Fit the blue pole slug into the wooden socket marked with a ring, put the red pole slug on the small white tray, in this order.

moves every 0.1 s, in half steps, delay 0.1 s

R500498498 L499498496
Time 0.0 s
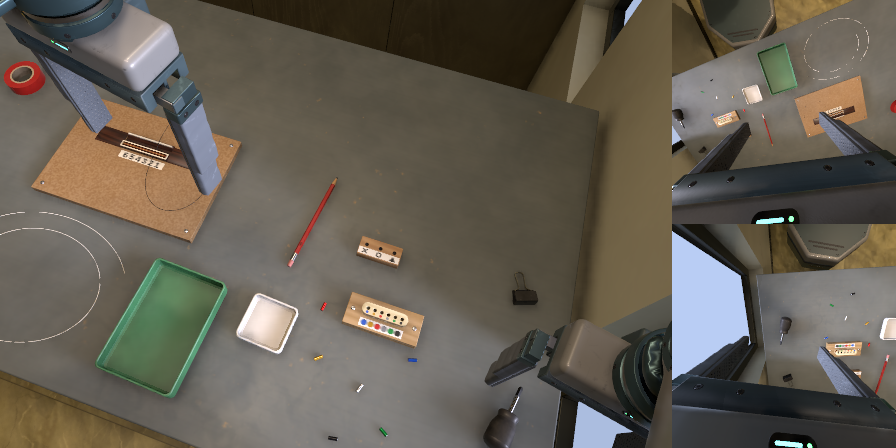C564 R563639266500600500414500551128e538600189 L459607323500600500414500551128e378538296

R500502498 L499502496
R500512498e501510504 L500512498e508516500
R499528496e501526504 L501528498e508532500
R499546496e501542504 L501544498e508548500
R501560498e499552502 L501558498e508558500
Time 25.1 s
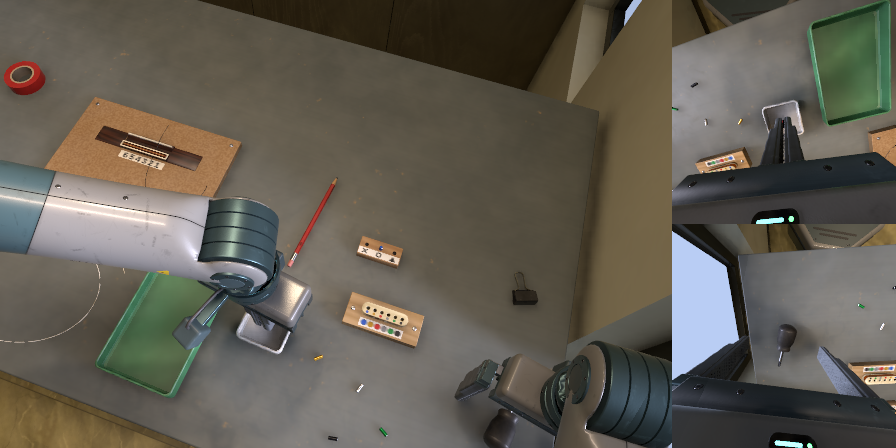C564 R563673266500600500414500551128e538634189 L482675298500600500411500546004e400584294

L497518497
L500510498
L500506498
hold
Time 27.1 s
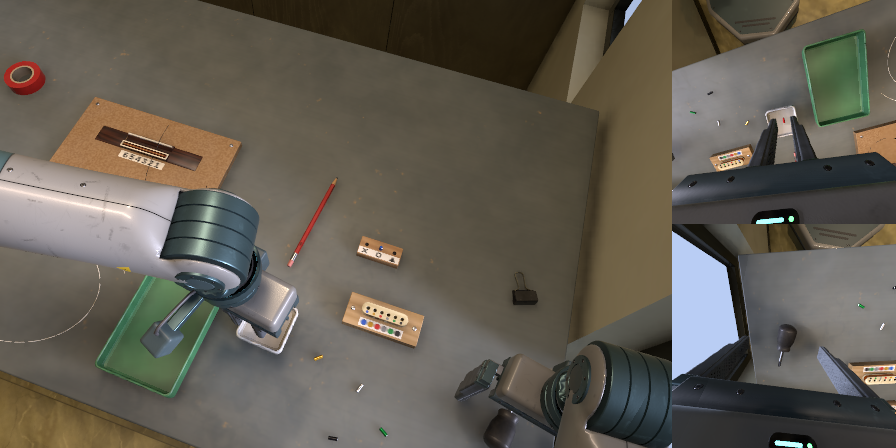C564 R563673266500600500414500551128e538634189 L478661294501600500411501546039e395578295

L476434471
L483462482
hold
L497492495
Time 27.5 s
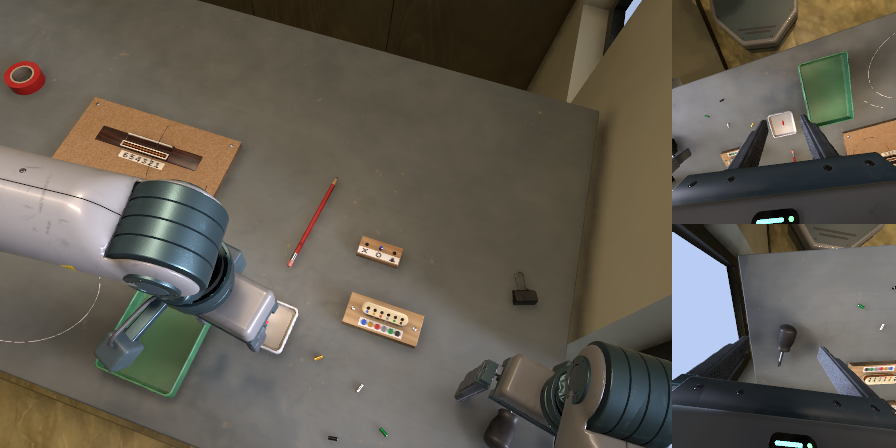C564 R563673266500600500414500551128e538634189 L474651290501600500411501546060e390572297

hold
hold
hold
hold
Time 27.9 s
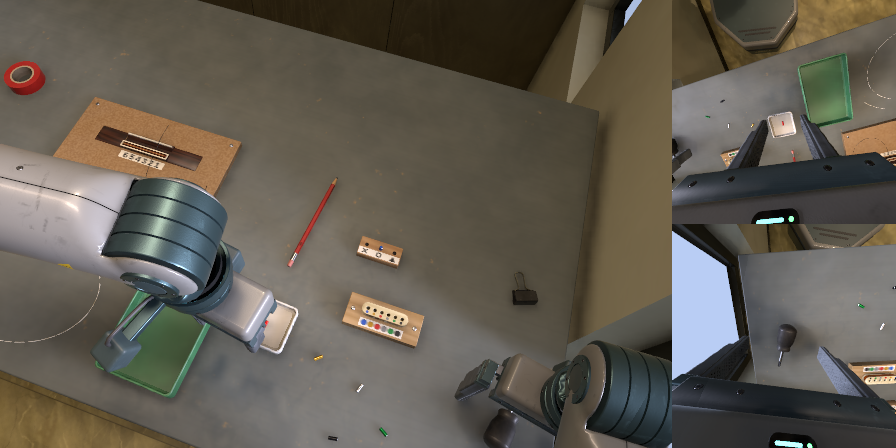C564 R563673266500600500414500551128e538634189 L474651289501600500411501546060e390571297

hold
hold
hold
hold
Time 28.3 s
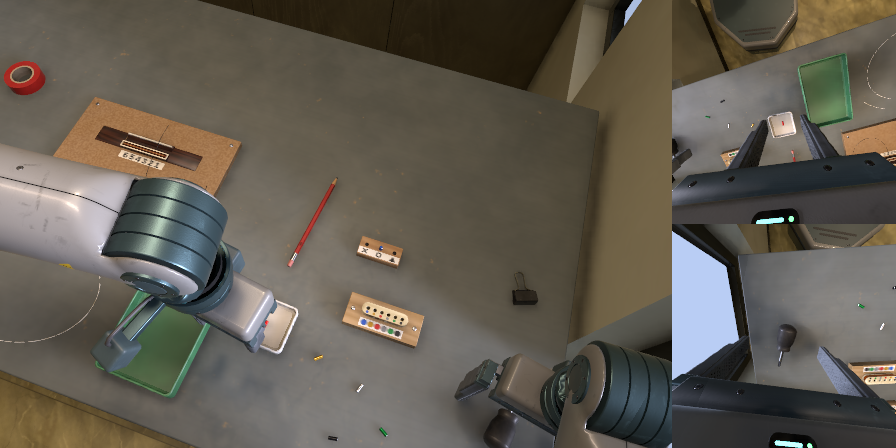C564 R563673266500600500414500551128e538634189 L474651289501600500411500546060e390571297

done
